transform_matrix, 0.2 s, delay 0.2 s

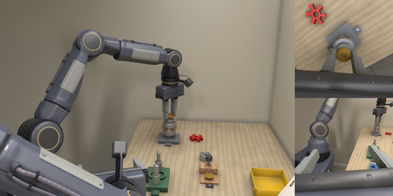R 353 -61 204, -38 92 -12, 92 39 2, 110. L 416 571 108, 0 0 -100, -62 -78 0, 30. Base. Camera 550 -707 560, -16 94 -29, 99 17 0
right matrix: -0.065 0.921 -0.385 0.353 0.101 0.390 0.915 -0.061 0.993 0.020 -0.118 0.204; gripper: 0.110
left matrix: 0.783 -0.622 -0.001 0.416 -0.622 -0.783 0.001 0.571 -0.002 0.000 -1.000 0.108; gripper: 0.030
base: 0.000 0.000 0.000

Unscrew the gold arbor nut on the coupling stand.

right matrix: -0.065 0.921 -0.385 0.353 0.101 0.390 0.915 -0.061 0.993 0.021 -0.118 0.204
left matrix: 1.000 0.031 -0.003 0.416 0.031 -1.000 -0.001 0.571 -0.003 0.001 -1.000 0.108; gripper: 0.040
